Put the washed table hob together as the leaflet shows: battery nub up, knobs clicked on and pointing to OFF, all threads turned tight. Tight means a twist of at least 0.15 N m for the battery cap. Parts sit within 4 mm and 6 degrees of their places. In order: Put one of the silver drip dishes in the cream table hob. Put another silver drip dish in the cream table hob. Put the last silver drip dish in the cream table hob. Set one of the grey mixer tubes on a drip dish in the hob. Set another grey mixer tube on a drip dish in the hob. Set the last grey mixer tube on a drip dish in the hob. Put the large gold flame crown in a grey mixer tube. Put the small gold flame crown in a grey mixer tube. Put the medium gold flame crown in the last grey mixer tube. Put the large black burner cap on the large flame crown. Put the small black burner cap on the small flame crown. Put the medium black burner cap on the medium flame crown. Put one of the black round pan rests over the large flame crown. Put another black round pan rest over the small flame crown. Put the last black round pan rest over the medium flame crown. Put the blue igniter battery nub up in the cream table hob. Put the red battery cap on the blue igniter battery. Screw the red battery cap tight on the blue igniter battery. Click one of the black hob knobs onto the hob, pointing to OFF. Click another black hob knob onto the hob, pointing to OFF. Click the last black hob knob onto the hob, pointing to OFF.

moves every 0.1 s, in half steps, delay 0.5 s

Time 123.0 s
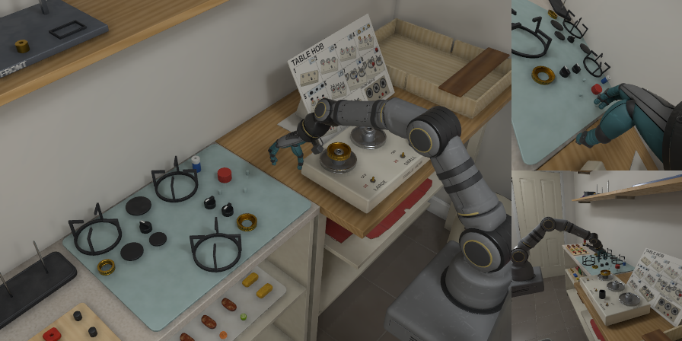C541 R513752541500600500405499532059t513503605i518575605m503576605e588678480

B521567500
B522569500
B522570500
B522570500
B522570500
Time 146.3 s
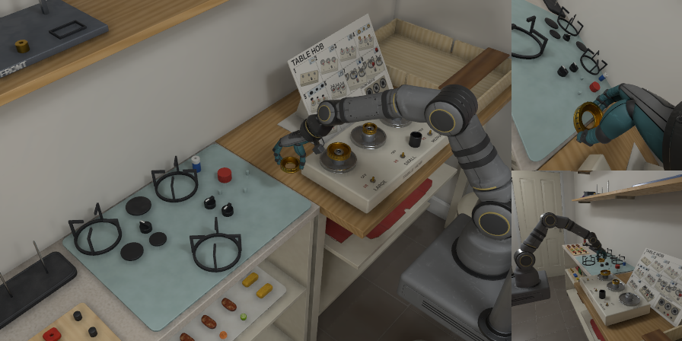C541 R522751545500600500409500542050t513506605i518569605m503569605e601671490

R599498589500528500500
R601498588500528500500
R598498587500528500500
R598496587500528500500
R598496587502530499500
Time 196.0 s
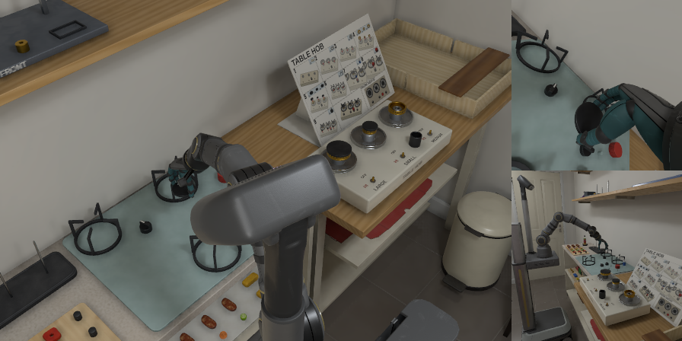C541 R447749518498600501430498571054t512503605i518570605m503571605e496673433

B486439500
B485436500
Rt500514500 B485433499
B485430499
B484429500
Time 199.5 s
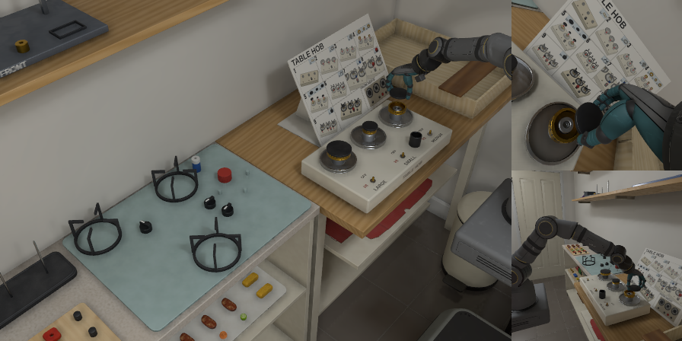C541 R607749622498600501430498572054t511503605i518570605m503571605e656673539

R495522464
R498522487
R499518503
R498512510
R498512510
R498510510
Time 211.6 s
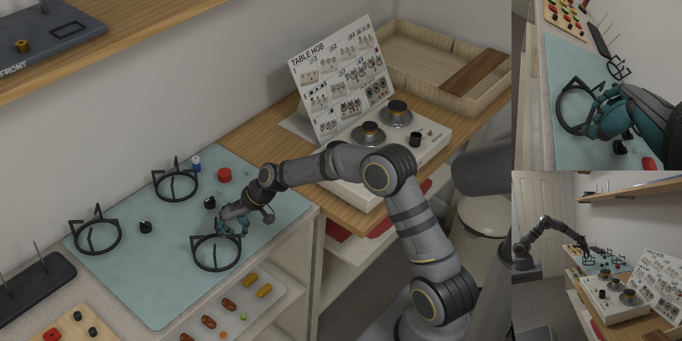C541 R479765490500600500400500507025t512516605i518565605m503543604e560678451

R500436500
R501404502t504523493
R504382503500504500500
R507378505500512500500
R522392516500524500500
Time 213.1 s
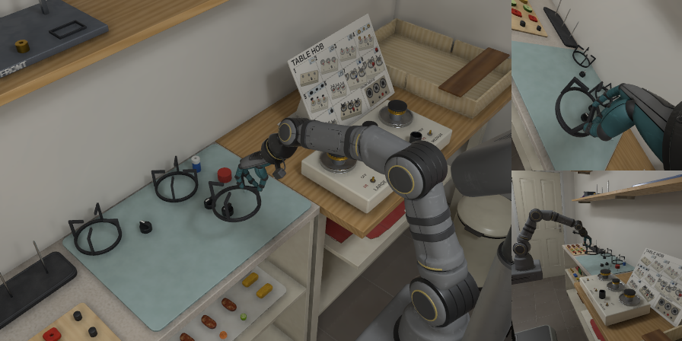C541 R494734502500600500410501543017t511521604i517567606m504534601e568666437

R581498566501546502500
R580498565501546502500
R580498565500546500500
R580498565502546499500
R580498565502546499500
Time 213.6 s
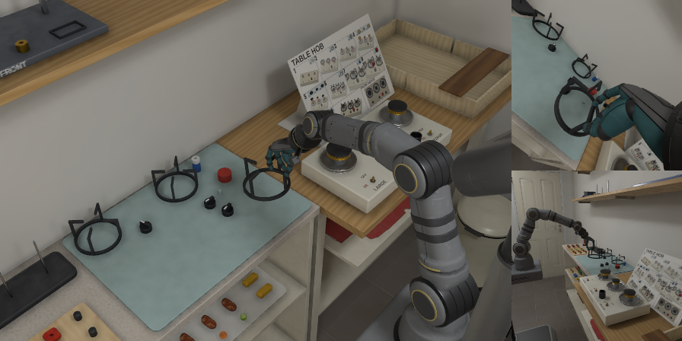C541 R512734516500600500430501572016t512521604i519567606m504534601e571665436

R581498566502546499500
R581498566502546499500t506522493i498476493
R581498566502546499500
R580498565502546499500
R576498560500544500500
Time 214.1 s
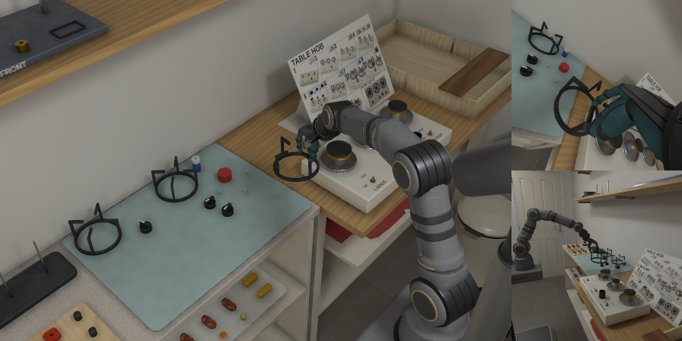C541 R532734532500600499463500593016t512521604i519566606m504534601e571666439

R566498554502538499500
R549498538502528499500
R526498520
hold
hold
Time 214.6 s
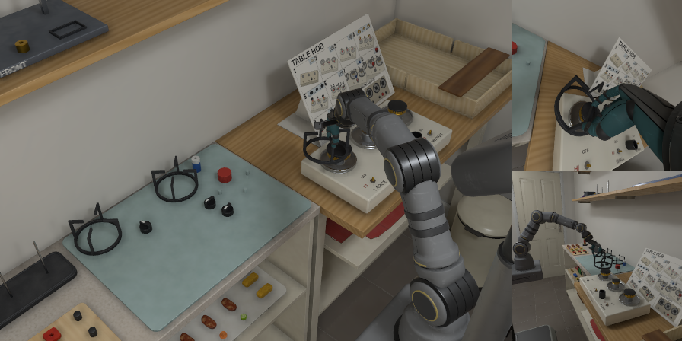C541 R550734547500600499498501600017t515520604i518566606m504534601e568671446

Rt502523493
hold
R497506495503500501500
R489518483504498500500
R486534478507496501500
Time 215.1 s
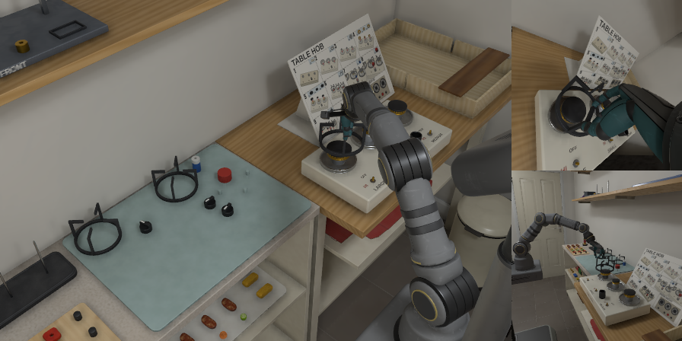C541 R556734552500600499510501599017t515520604i518566606m504534601e567674449

R492548484512494501500
R497552495512494501500
R500546500
R502532504
R503522505
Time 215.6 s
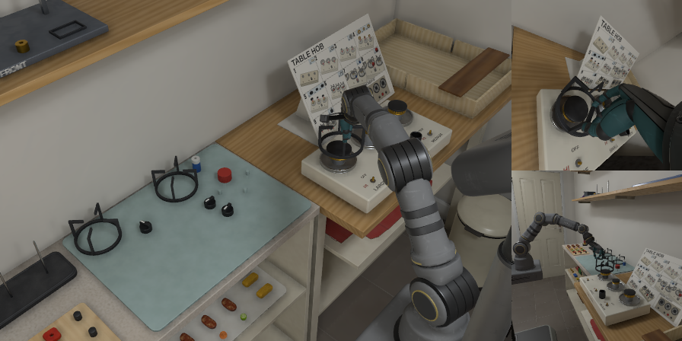C541 R554737550500600501509499600017t514520604i518566606m504534601e566672447

R505514509
R505512511
R505510511
R505508509
R503506505
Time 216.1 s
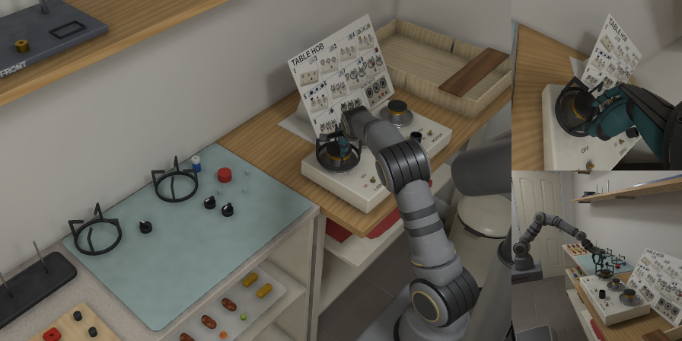C541 R554746549500600506506494600017t513520604i518566606m504534601e565673447

R501504502
R499504498
R499508498
R499510498
R500512500
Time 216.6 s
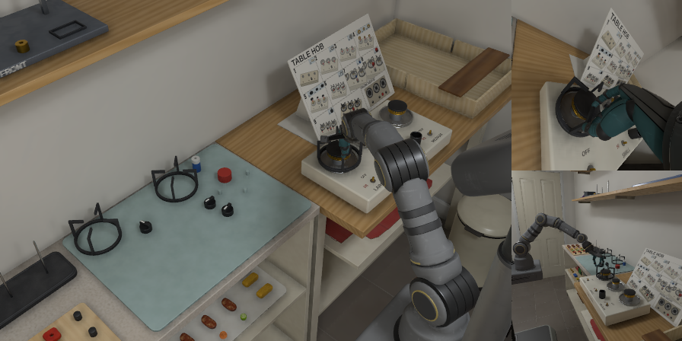C541 R555749551500600506506494600017t513520604i518566606m504534601e565675450

R500508500
R500504500
hold
hold
hold
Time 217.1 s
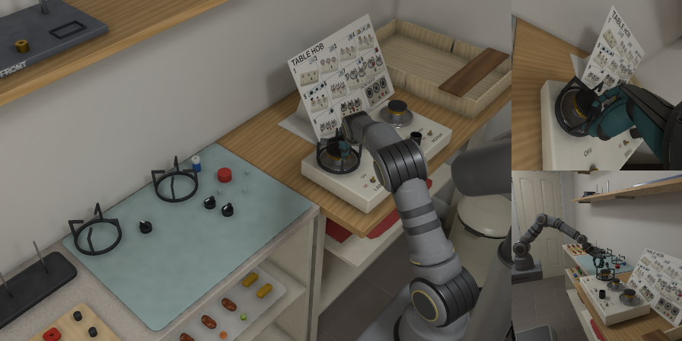C541 R555751551500600506506494600017t513520604i518566606m504534601e565675451

Rt502518495i499482496
Rt501506499i499494499
R500498500t500499500i500501500m500501500
R500494500t500499500i500501500m500502500
R498480501t500498500i500501500m499503500
R489466501499500498500t500498500i500502500m499503500
R462466501497500499500t500495500i500505500m499508501
R432476503493502499500t500491500i500510500m498518503
R415488505t500488500i500514500m498529504
R412496504493504499500m500528503
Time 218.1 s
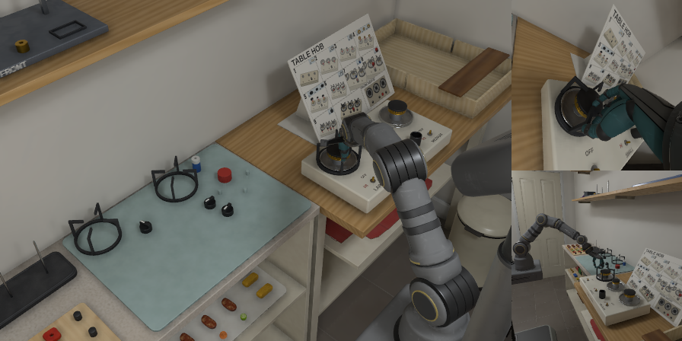C541 R555751551500600506506494600021t513518604i518568606m504535601e565675451

R425500502494502501500t500495500i499504499
R442500500494502501500t500499500i499498500m502510500
R467500501i500496500
Ri500496500
Ri500496500
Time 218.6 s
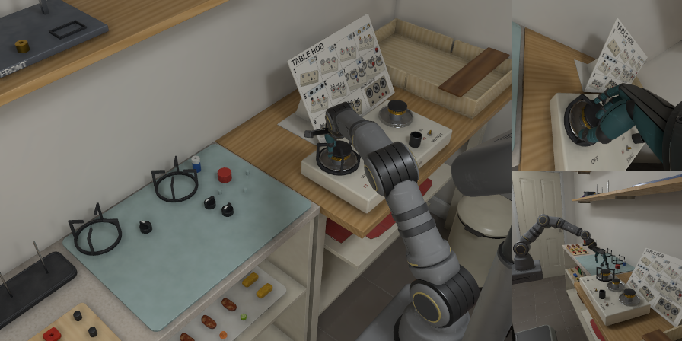C541 R542746552500600503508497600054t513506604i518583606m501564605e559678451

Ri500496500
Ri500496500
Ri500496500
Ri500498500 B503504500
B509511500
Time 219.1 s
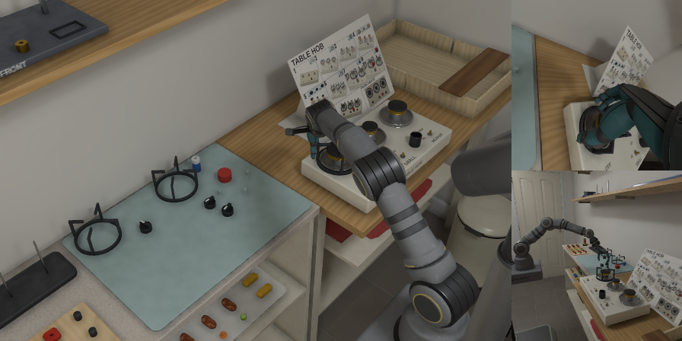C541 R534746552500600500509500600057t513505604i518577606m503573605e556682452

B516519500
B522526500
R496500500 B527533500
B532539500
B536545500
B540549500
B543551500
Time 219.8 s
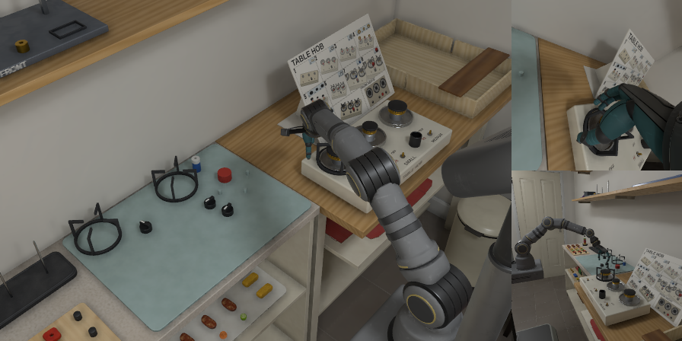C541 R529746551500600500509500600056t513505604i518574605m503573605e550682452

B544553500
B544554500
B544554501
B543552501
B540549500
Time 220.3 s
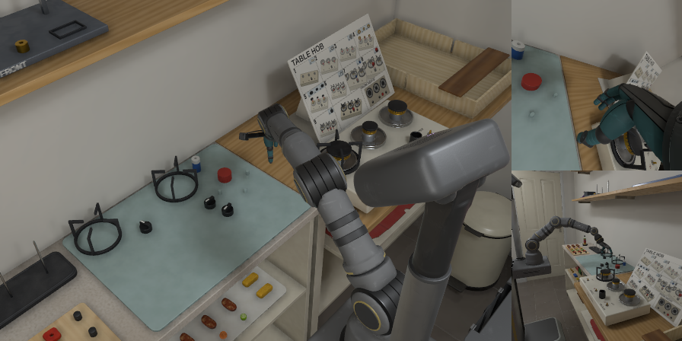C541 R501746548500600500509500600056t513505604i518574605m503573605e523682448

B536544500
B532539500
B528533500
B522527500
B516520500
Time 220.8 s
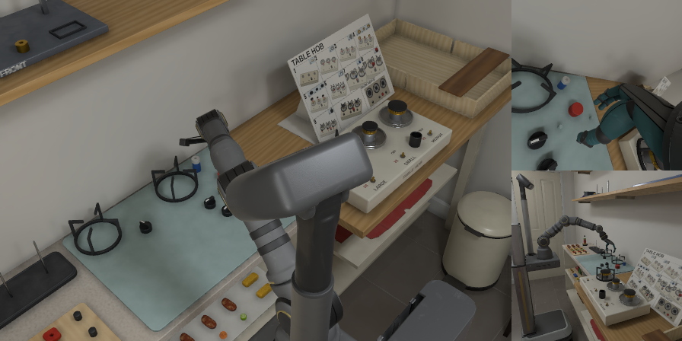C541 R464746543500600500508500600056t513505604i518574605m503573605e486682444

B510512500
hold
hold
hold
hold
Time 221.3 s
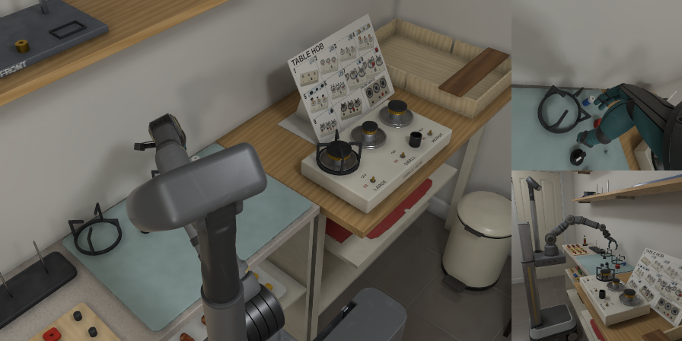C541 R437746540500600500508500600056t513505604i518574605m503573605e459682440

hold
hold
R500530504
R498560510500498500500
R498584510
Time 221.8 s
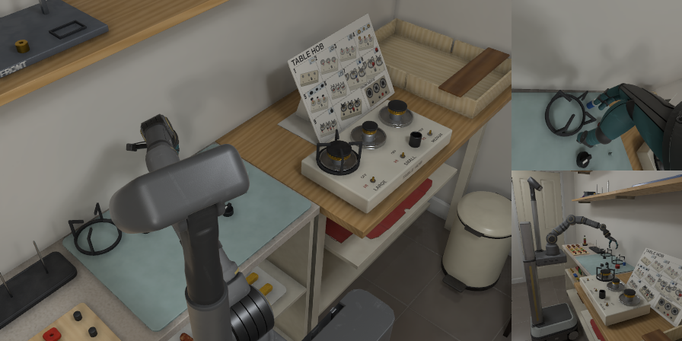C541 R435746540500600500508500600056t513505604i518574605m503573605e457682440

R498586510
R500574504
R501556502
R502532499
hold
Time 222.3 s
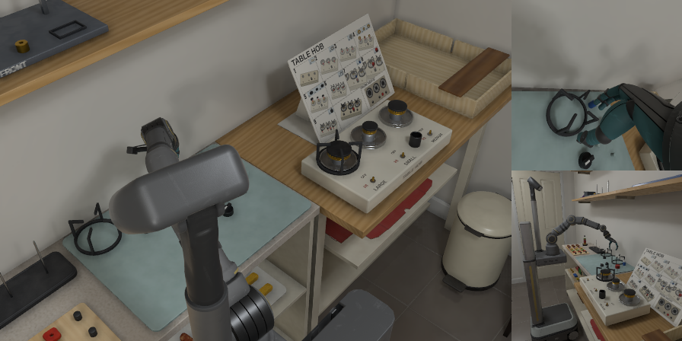C541 R435752541500600500508500600056t513505604i518574605m503573605e456685442

R500504500
hold
hold
Rt500503500i500498500m500497500
Rt500505500i500496500m500495500
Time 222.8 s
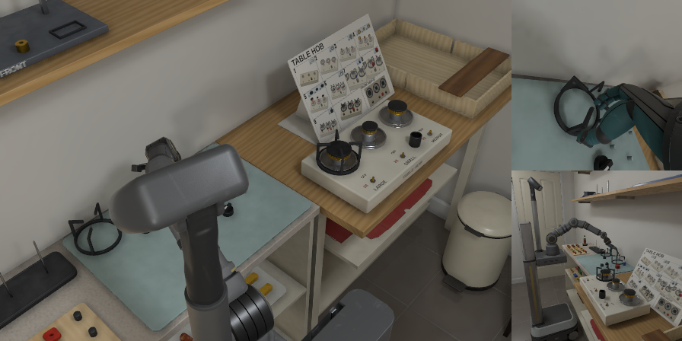C541 R435765541500600500507500600056t513505604i518574605m503573605e454690445

Rt500505500i500496500
Rt500505500i500496500m500495500
Rt500505500i500495500m500495500
Rt500504500i500495500m500495500
Rt500504500i500495500m500495500
Rt500504500i500495500m500495500
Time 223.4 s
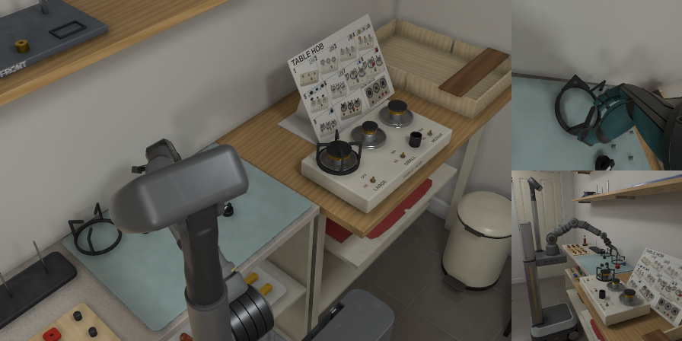C541 R435766541500600500507500600048t513509604i518571605m503569605e454690445

Rt500501500i500495500m500495500
Rt500499500i500499500m500495500
Rm500495500
Rm500495500
Rm500495500
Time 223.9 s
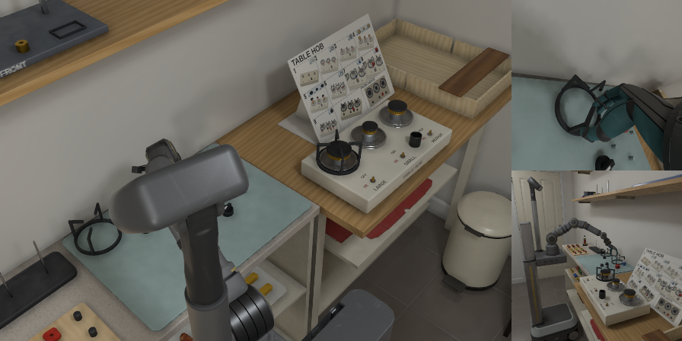C541 R435766541500600500507500600036t513514605i518564606m503562605e454690445

Rm500495500
Rm500495500
Rm500495500
Rm500495500
Rm500495500
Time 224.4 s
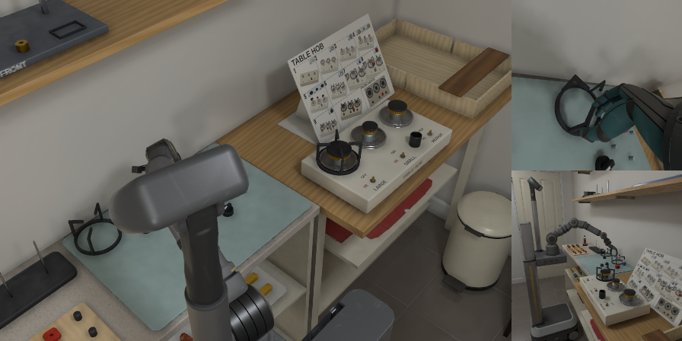C541 R435766541500600500507500600034t513513605i518564606m503555605e454690445

Rm500495500
Rt500502500i500498500m500499500
Rt501512498i500492498m501498498
Rt501522495i500485497m501496497
R500496500t502528492i499481495m501493496
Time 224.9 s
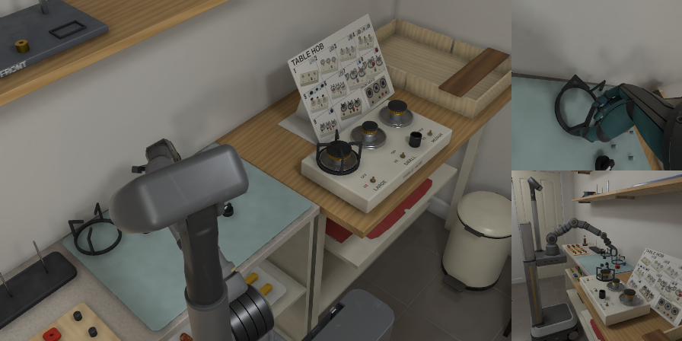C541 R435766541500600500507500600030t513513605i518564606m503547605e454690445

R500478500m500495497
R500454500t503526492i499478494m500496498
R502420499
R504392498t505524493
R505372497i499476493
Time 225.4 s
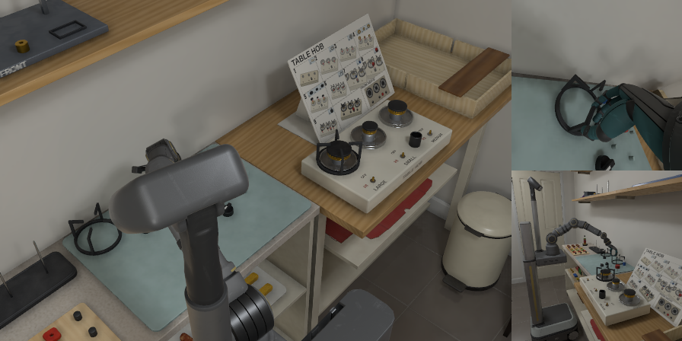C541 R435766541500600500507500600023t512516604i518563605m504542603e454690445

R511366495
R531378491
R553398489500502500500
R567434491
R567466495
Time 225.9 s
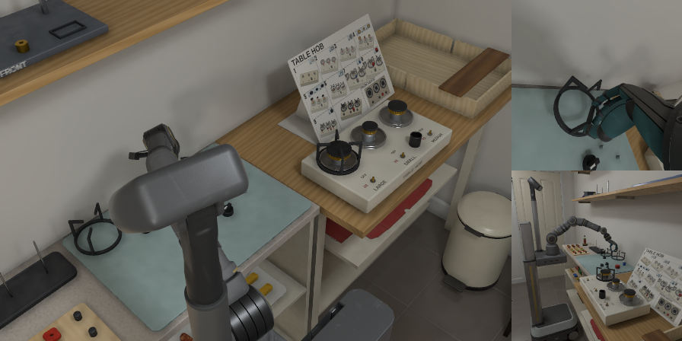C541 R435748541500600500507500600019t511519604i519565606m504537601e457683441

R546490497
R522498500t506523493
hold
R500498500
hold
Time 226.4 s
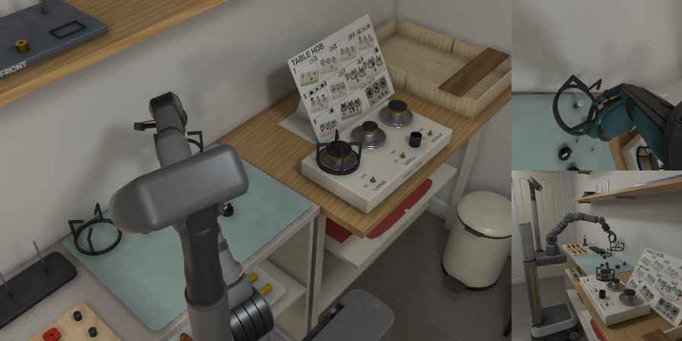C541 R444729539500600500508500600019t511519604i519565606m504537600e463676438

hold
B498497500
B495491500
Rt506524492 B490483500
B486476500
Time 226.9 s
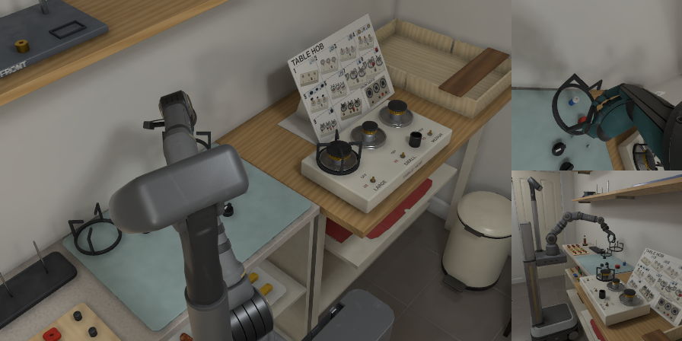C541 R449729539500600500508500600019t512519604i519565606m504537600e465674437

B483470500
B480464500
B476458500
B473453500
Rt502524493 B470449500
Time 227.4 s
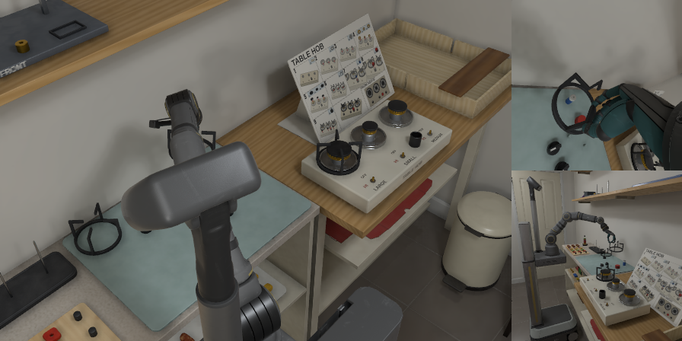C541 R455729541500600500508500600019t514519604i519565606m504537600e472674439

B468445499
B466441499
B465439500
B464438500
B464437500
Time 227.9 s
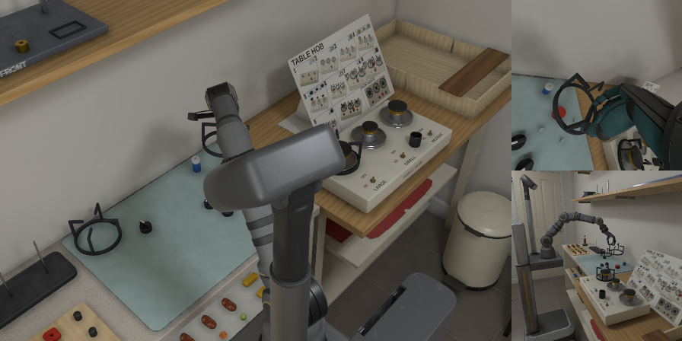C541 R478729548500600500508500600019t515519604i519565606m504537600e491674444

B464437500
B464438500
B465439500
B466442500
B468445499
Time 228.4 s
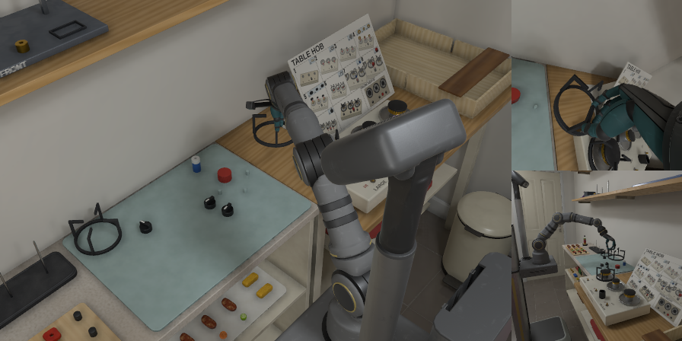C541 R517729559500600500509500600019t514519604i519565606m504537600e534674457

B470449499
B473453500
B476458500
R497498499502502499500 B480464500
B483470500
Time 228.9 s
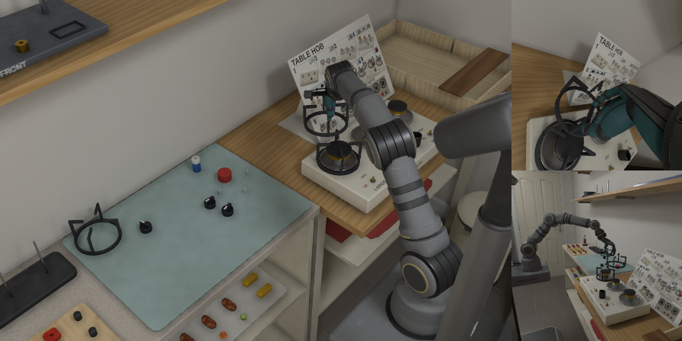C541 R549729569500600499509501600019t514519604i519565606m504537600e562674465

B487477500
B490484500
B494491500
hold
hold
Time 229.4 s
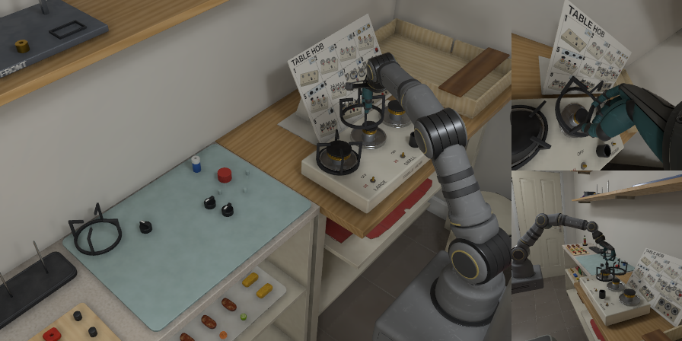C541 R575729577500600500509500600019t514519604i519565606m504537600e589674473

hold
hold
hold
R499524489506502499500
R497550481511504499500
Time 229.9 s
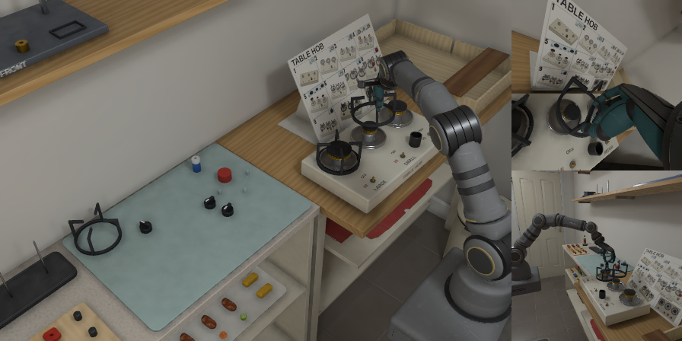C541 R581729578500600500510500600019t514519604i519565606m504537600e597674476

R498572483511504499500
R498576492t505524493i498476493
R502566499
R501550502
R503530505
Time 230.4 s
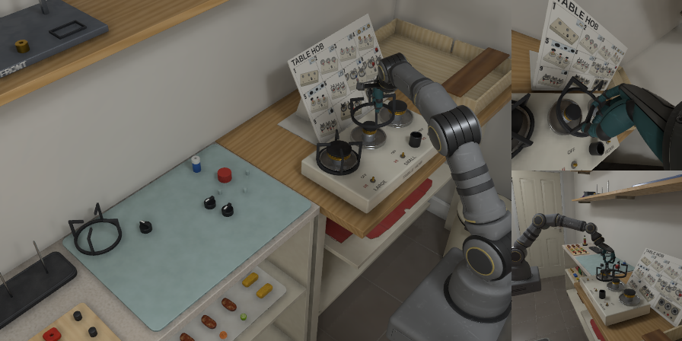C541 R581733577501600503511497599019t514519604i519565606m504537600e596673474

R505520509
R505512511
R505510509
R506508508t501524492
R504508507
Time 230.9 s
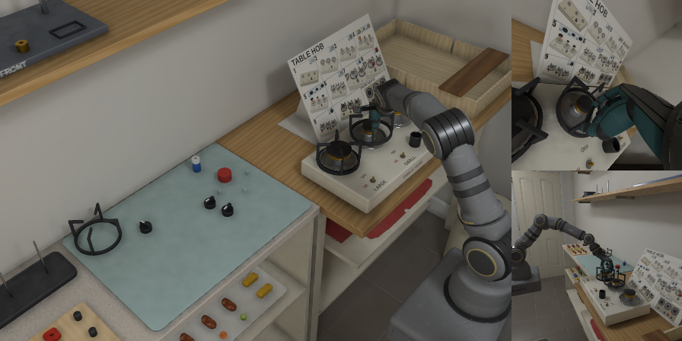C541 R581746576501600505512495599019t516519604i518565606m504537600e593676475

R502504504
R500504500
R499506498
R499510498
R500512500
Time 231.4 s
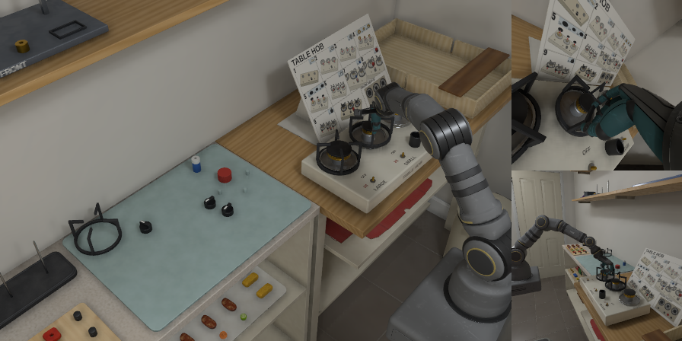C541 R582749578501600505512495599019t515519604i518565606m504537600e593677477

R500510500
hold
R500502500
hold
hold
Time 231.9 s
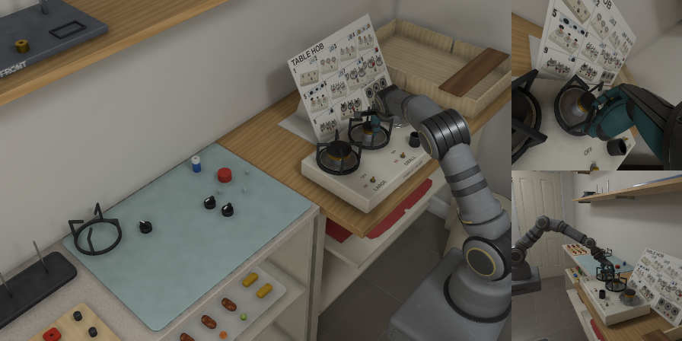C541 R582751578501600505512495599019t514519604i518565606m504537600e593678477

Rt503518495i499481495
Rt501506499i500494499
R502498499t500499500i500501500m500501500
R500494500t500499500i500501500m500502500
R494474496t500498500i500501500m500503500
R478456489t500498500i500502500m500503501
R445460472498498501500t500495500i500505500m500508502
R411476453t500492500i500509500m500517503
R388494443496498500500t500488500i499513500m500527504
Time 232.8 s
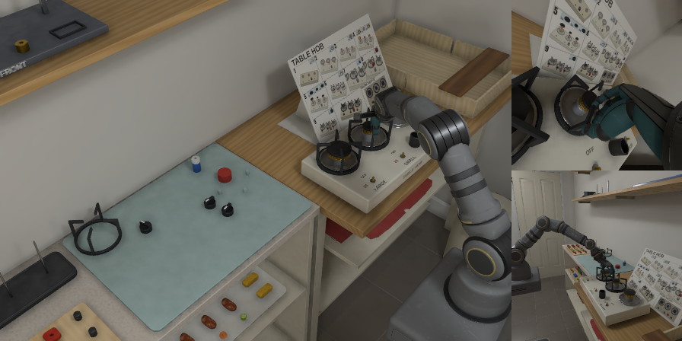C541 R582752578501600505512495599022t513517604i518567606m504537600e593678478

R380498440496498500500t500492500i499508499m500522503
R379500438496496500500i500502499m499516501
R381500437496496500500i500498499m499509500
R383500438i500497500
R388500443496498500500i500496500m500503500
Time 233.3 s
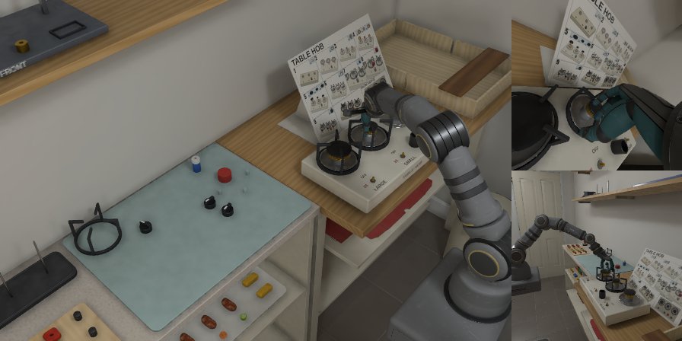C541 R571746573500600505511495599039t513511604i518575606m504551603e591676473

R404500452i500496500
R425500462i500497500
R457500477
hold
hold
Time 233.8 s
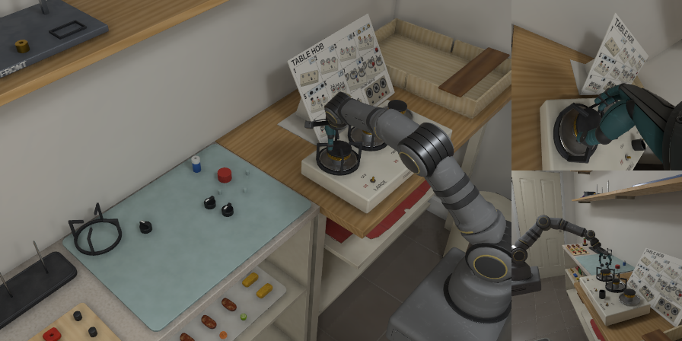C541 R542746557500600501509499600058t513504604i518577605m503573605e579679464

hold
hold
hold
hold
hold
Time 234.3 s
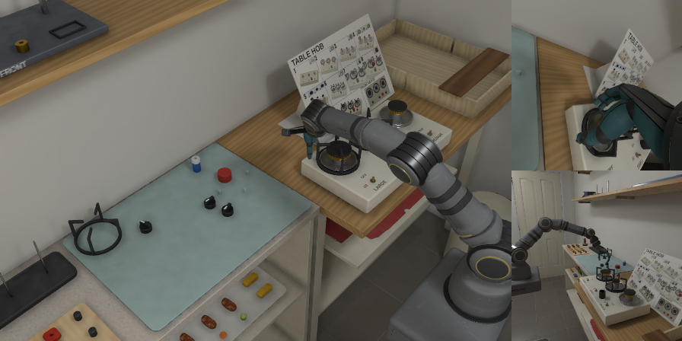C541 R532746552500600500508499600056t513504604i518574605m503574605e575681463

hold
B501501500
B503506500
B505512500
B508519500
B511526500
B514532500
B517538500
B519544501
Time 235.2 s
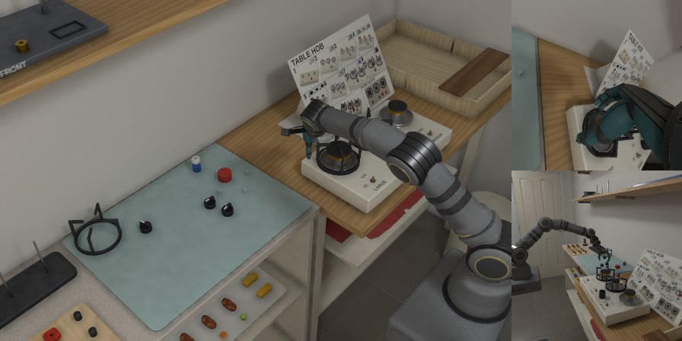C541 R530746551500600500508500600056t513504604i518574605m503574605e573681462

B522549501
B524553500
B525557500
B526560500
B528563500
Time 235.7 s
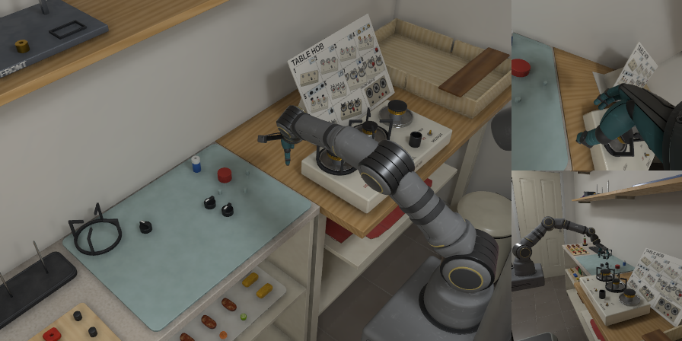C541 R511746544500600500508500600056t513504604i518574605m503574605e555681454

B529565501
B530567501
B530567500
B530567500
B530567501
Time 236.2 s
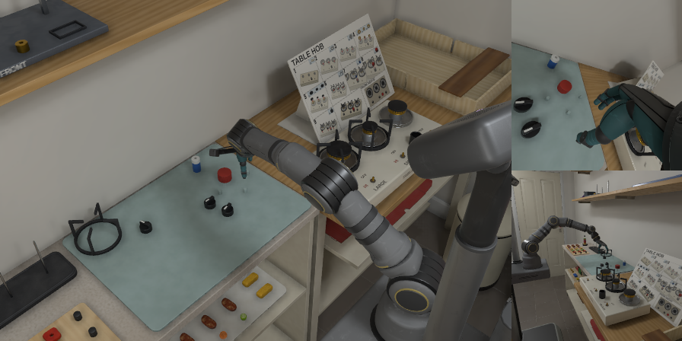C541 R484746532500600500508499600056t513504604i518574605m503574605e531681444

B529566501
B528564500
B527561500
B526558500
B524554500
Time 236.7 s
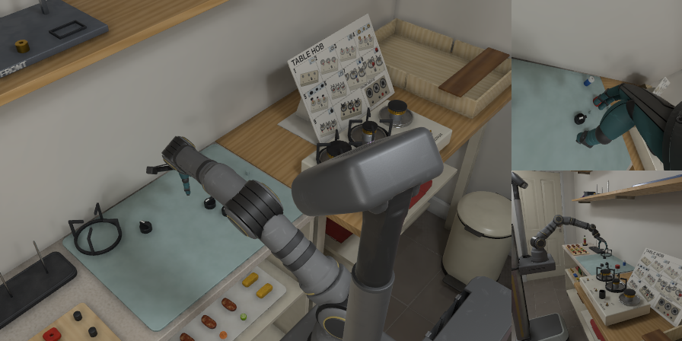C541 R447746517500600500508499600056t513504604i518574605m503574605e495681429

B522550500
R504498503 B519545501
B517539501
B515533500
B513527500
